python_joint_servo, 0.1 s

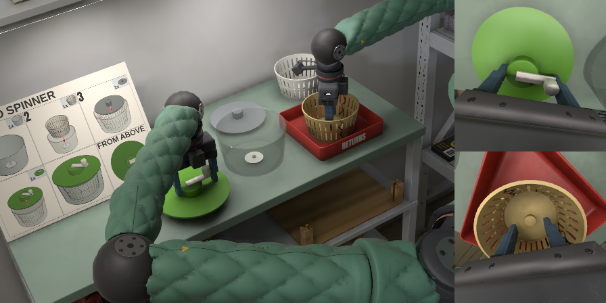R joints 112 54 -102 127 -77 87 -136, 600 -200 906, 0 0 -100, 45 -89 0, 50. L joints 110 47 -104 111 103 -86 39, 721 195 907, 0 0 -100, -39 -92 0, 84. Torso joints 467. Camera -256 1076 1963, 56 -57 -60, -77 -63 -11
right.servo_j([1.951, 0.947, -1.784, 2.218, -1.348, 1.514, -2.372])
right.gripper.move(0.050)
left.servo_j([1.927, 0.828, -1.814, 1.939, 1.792, -1.506, 0.679])
left.gripper.move(0.084)
torso.move(0.467)

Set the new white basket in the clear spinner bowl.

right.servo_j([2.011, 0.945, -1.759, 2.171, -1.274, 1.566, -2.412])
left.servo_j([1.927, 0.828, -1.813, 1.939, 1.793, -1.506, 0.679])
left.gripper.move(0.074)
